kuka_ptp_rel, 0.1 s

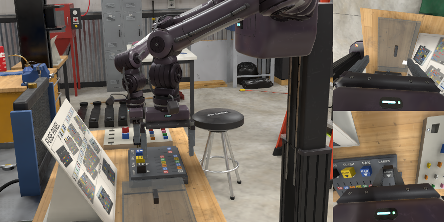R joints 66 26 -90 76 -73 -18 143, 496 -121 61, 0 0 -100, -12 -99 0, 27. L joints 102 55 -124 98 -65 4 35, 475 316 163, 0 0 -100, 99 -12 0, 110. Torso joints 938. Base. Camera 697 1354 565, -20 -94 -26, -98 22 -3

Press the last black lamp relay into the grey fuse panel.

R: PTP_REL {A1 -0.22, A2 -0.44, A3 -0.12, A4 -0.38, A5 0.26, A6 -0.14, A7 0.02}
R: GRIP(0.0)
